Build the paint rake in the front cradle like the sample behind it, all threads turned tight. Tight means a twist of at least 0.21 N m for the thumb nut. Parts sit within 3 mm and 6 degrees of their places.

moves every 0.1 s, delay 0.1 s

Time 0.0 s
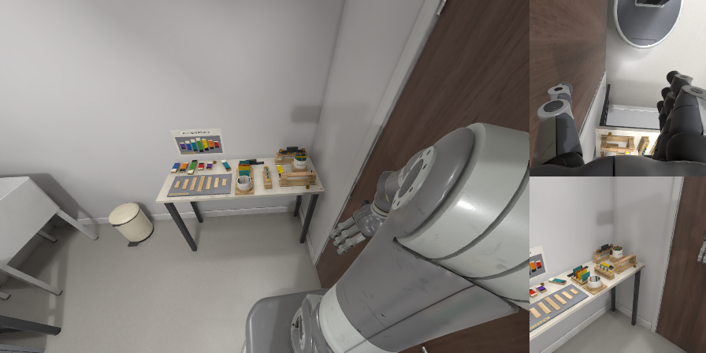C543 R588655332500600500401500486152t500408676i530590678m500590678r470590678e541526269

hold
Ri500503499r500503499
Ri500513494r500513494
Ri500520490r500520490
Ri500528483r500528483
Ri500521485r500521485
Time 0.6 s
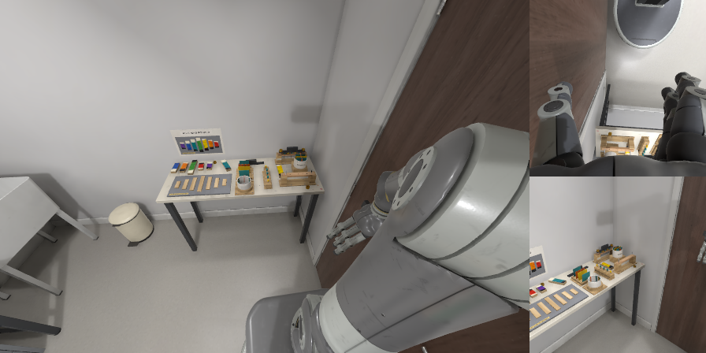C543 R588655332500600500401500486152t500408676i530606671m500590678r470606671e541526269

Ri500511491r500511491
Ri500505496r500505496
hold
Rt500501500i500507494m500499500r500507494
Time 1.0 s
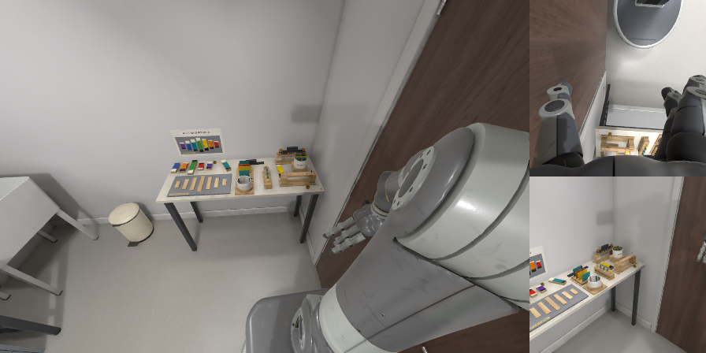C543 R588655332500600500401500486152t500407676i530619662m500590678r470619662e541526269

R499501504500503500500t500509500m500491500
R497502511500508500500t500512500m500488500
R496503516500513500500t500511499m500489499
R496504517500515500500t500509499m500490499
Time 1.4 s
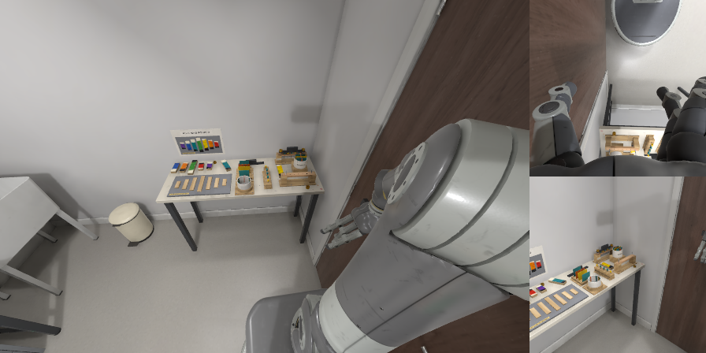C543 R587656335500600500400500494139t500417677i530624657m500580679r470624657e541527271

R496503516500516500500t500507500m500489500
R496503515500517500500t500507500m500488500
R496503514501517500500t500507500m500488500
R496503514501517500500t500507500m500488500
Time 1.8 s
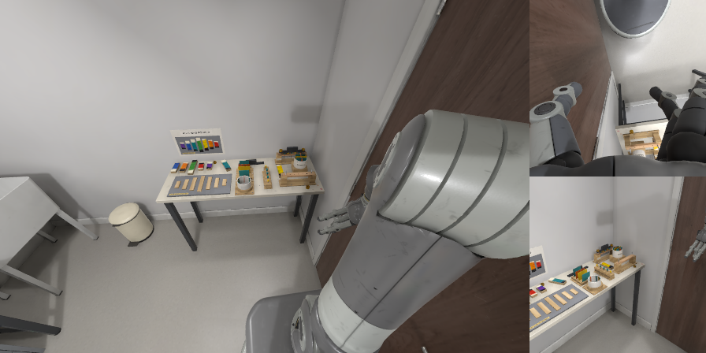C543 R585657343500600500403500524114t500427676i530625657m500564678r470625657e541528279

R496503514500517500500t500508500m500488500
R496503516500517500500t500508499m500488500
R496503517500515500500t500509500m500488500
R496504516500513500500t500509500m500488500
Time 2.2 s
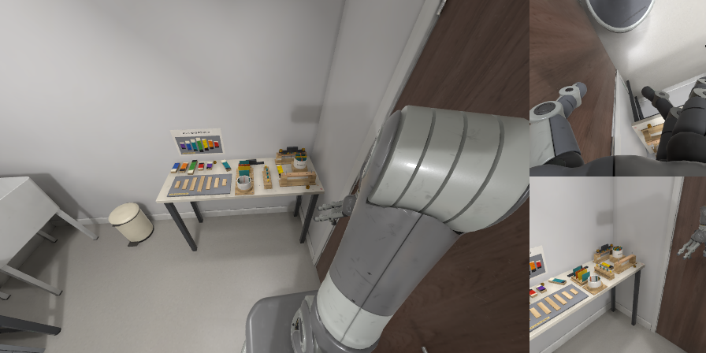C543 R584659349500600500411500545094t500434676i530625657m500551678r470625657e541528284

R497502512501508500500t500510500m500488500
R498501505501503500500t500510500m500488500
Rt500510500m500488500
Rt500509500m500488500
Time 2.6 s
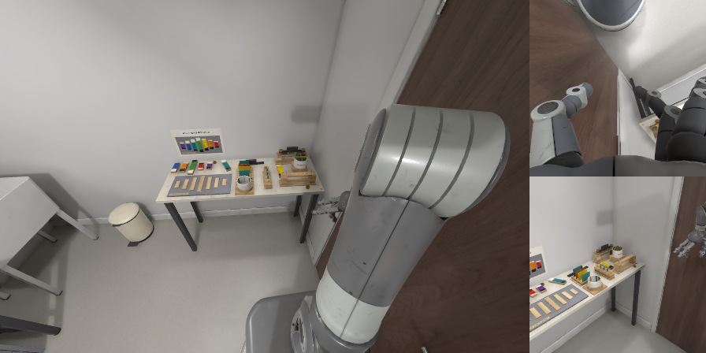C543 R582660353500600500416500555066t500446676i530625657m500535678r470625657e540529288

Rt500511500m500488500
Rt500512500m500495500
Rt500512500m500495500
Rt500512500 B504500501
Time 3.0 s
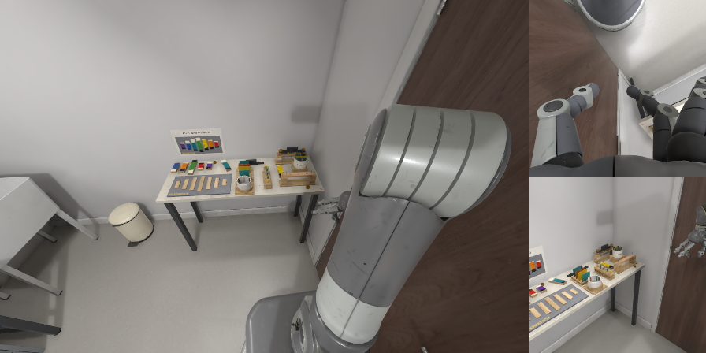C543 R582660353500600500416500554046t500457676i530625657m500526678r470625657e540529288

Rt500513500 B511500502
Rt500513500 B519500503
Rt500507498i500499501m500489497r500499501 B527500504
Rt500503500i500500499m500500499r500500499 B534500505
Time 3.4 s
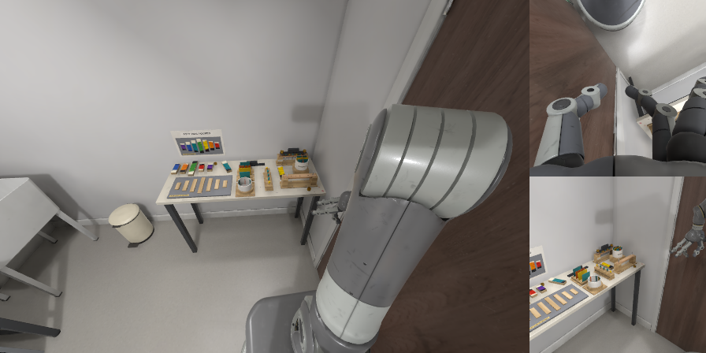C543 R582660353500600500416500554026t500472676i530625657m500521678r470625657e540529288

Rt500503500m500502501 B540500506
B546500508
Rt500502500i500503497r500503497 B553501509
Ri500503497m500501500r500503497 B558501509
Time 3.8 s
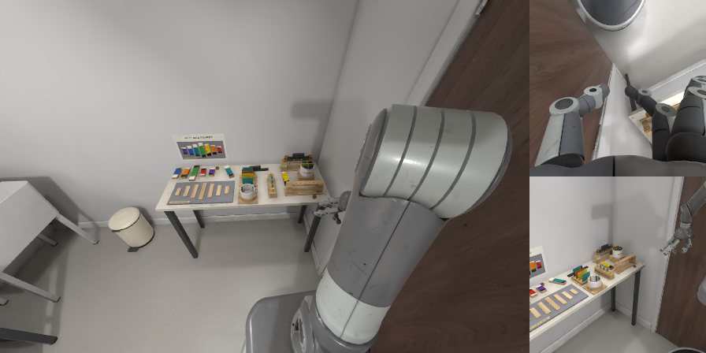C543 R582660353500600500416500554026t500474676i530620661m500523678r470620661e540529288

R500500501i500503497r500503497 B561500508
B564500508
Ri500503497r500503497 B567501511
Ri500503497r500503497 B569501512
